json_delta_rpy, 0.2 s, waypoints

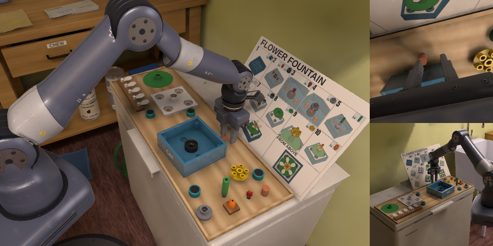R 549 -295 61, 0 0 -100, -42 -91 0, 36. Base. Camera -121 -560 746, 63 40 -67, 54 -84 0

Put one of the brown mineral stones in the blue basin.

{"arm": {"position": {"x": 3.9, "y": 9.0, "z": 0.2}, "rotation": {"roll": -0.1, "pitch": 0.1, "yaw": 0.0}}, "base": {"forward": 0.1, "left": 0.1, "turn_left": 0.0}}
